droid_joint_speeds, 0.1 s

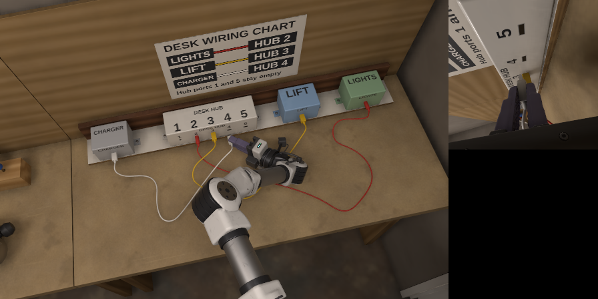R joints -9 92 131 90 155 101 -45, 867 -102 62, 81 57 -16, -13 -9 -99, 11. Torso joints 647. Base. Camera 299 71 1180, 44 -11 -89, -35 -93 -6

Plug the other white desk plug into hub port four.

[0.14, -0.15, 0.03, -0.37, 0.03, -0.16, 0.05, 1.00, -0.001, 0.000, 0.000, 0.00]
